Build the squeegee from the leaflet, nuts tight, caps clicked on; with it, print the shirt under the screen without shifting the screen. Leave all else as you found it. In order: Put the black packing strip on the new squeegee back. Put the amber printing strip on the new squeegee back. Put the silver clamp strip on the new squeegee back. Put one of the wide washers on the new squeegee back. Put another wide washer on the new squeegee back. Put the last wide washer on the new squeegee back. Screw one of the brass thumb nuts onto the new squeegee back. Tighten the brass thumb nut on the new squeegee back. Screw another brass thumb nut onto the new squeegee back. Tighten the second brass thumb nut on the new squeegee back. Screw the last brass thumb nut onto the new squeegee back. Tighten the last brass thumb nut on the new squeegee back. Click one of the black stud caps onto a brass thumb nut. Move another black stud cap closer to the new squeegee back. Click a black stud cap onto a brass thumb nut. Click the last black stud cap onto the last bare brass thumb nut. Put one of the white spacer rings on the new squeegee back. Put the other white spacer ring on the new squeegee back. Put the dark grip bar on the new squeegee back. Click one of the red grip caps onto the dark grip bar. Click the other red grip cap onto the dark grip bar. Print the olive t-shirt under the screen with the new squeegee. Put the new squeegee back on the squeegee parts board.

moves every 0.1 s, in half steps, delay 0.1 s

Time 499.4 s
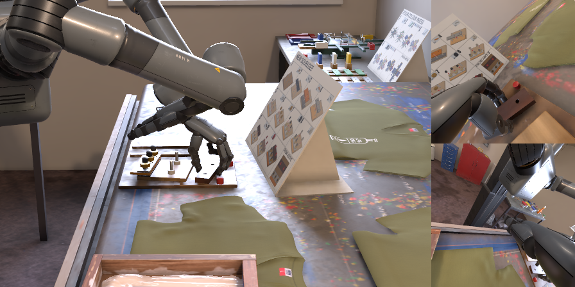C519 R482615581497600504421496561028t558603574i533643596m506653601r478645597e437540524 L498656675500600500403500524035t517479623i526427624m506428625r487460566e437542725

Lt500502500i500504500m500500499
Li500504500
Lt500499500i500499500m500501500
Lt501492499i500502499m500505499r500500499
Lt501485498i500506499m500508499r500500497
Lt502481496i499509498m500509497
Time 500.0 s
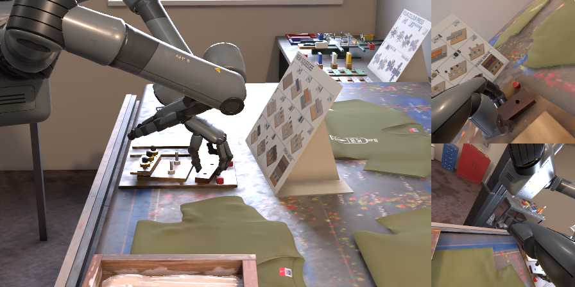C519 R482615581497600504421496561028t558603574i533643596m506653601r478645597e437540524 L498656675500600500403500524032t517479623i526430624m506430624r487460565e437542725

Lr500500497
Lt501482496m500509497r500500497
hold
Lr500500497
hold
L502500501r500499497
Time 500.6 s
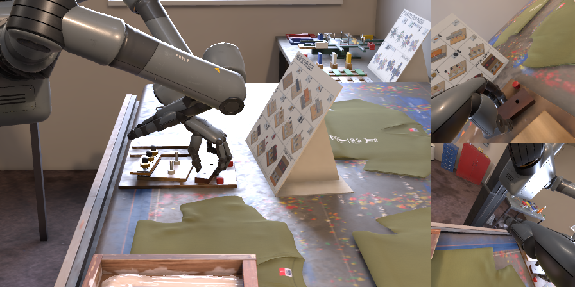C519 R482615581497600504421496561028t558603574i533643596m506653601r478645597e437540524 L498656675500600500403500524031t516478623i526431624m506431624r487460560e437542725

L501496503
L496484503
L490468501500498500500t502482496r500499498
L475452504500496500500
L457444508500492500500
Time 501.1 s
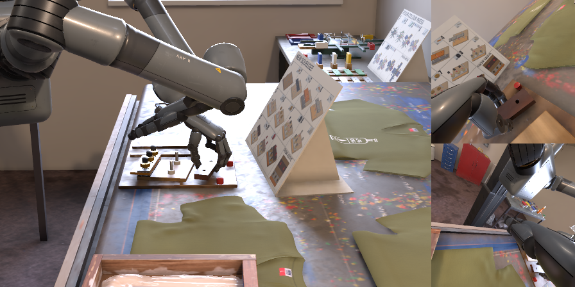C519 R482615581497600504421495561028t558603574i533643596m506653601r478645597e437540524 L496652675500600500403500523031t516478623i526430624m506431624r487458557e434537726

L440450510500490500500
L430462511500488500500
L432480511500490500500
L445494508499492502500
L468502505499494502500
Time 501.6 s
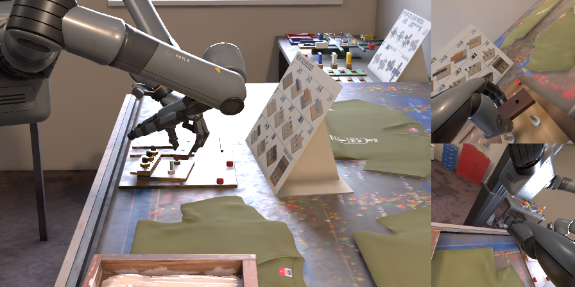C519 R482615581497600504421495561028t558603574i533643596m506653601r478645597e437540524 L480642678501600500401501515031t516478623i526430624m506431624r486458556e424531736

L485502503
L493502501
L497500501502500501500
L500500500
hold
